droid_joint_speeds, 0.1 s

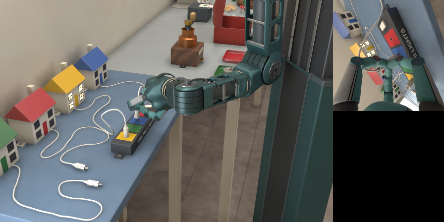R joints -23 -16 110 -81 -106 -56, 349 -117 73, 45 -61 -65, 34 79 -51, 0, tips 0 -9 137, 6 3 135, -8 5 137. Torso joints 757. Base. Camera 544 856 606, -24 -84 -48, -96 28 0

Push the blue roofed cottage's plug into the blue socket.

[0.04, 0.04, -0.19, 0.04, 0.07, 0.13, 1.00, 0.000, 0.009, -0.006, -0.015, -0.010, -0.016, 0.021, -0.010, -0.021, -0.001, 0.000, 0.000, 0.00]
